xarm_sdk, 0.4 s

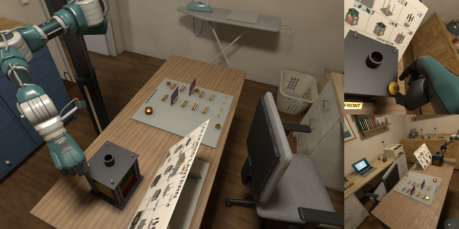R 60 -774 187, 0 -1 -100, 58 -81 1, 15, tips 10 27 123, 15 70 125, 6 44 73, -9 33 67, -21 39 57. Base. Camera 292 -1144 769, 10 71 -70, 99 -13 2
arm.set_servo_cartesian([60.3, -773.6, 186.9, 179.7, 0.2, 35.5])
arm.set_gripper_position(131)
arm.move_thumb(9.6, 26.8, 123.1)
arm.move_index(15.4, 69.7, 125.5)
arm.move_middle(6.4, 43.6, 73.0)
arm.move_ring(-8.9, 32.9, 67.2)
arm.move_little(-20.8, 39.2, 57.4)
base.move(0.0, 0.0, 0.0)

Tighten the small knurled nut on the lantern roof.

arm.set_servo_cartesian([60.3, -761.3, 183.8, 180.1, 0.0, 36.0])
arm.set_gripper_position(162)
arm.move_thumb(14.3, 24.1, 124.1)
arm.move_index(15.2, 69.4, 125.5)
arm.move_middle(6.3, 43.7, 73.2)
arm.move_ring(-8.8, 32.8, 67.2)
arm.move_little(-20.8, 39.1, 57.4)
base.move(0.1, 0.4, 0.1)
